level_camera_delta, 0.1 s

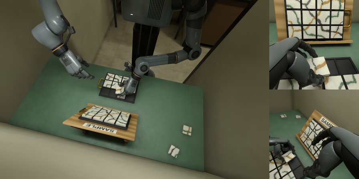R -204 547 350, 37 91 19, 36 4 -93, 42, tips 17 6 124, 27 86 125, 6 44 75, -13 40 66. L -52 767 348, -60 80 7, 0 -8 100, 31, tips 17 -13 124, 26 -76 125, 6 -45 64, -14 -43 56. Base. Camera 825, 5 91 42, 100 -5 0

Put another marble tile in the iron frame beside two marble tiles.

R500500500500500500499t500500500i500500500m500500500r500500500 L464503494500512500485t502489499i499511498m500500500r500500500
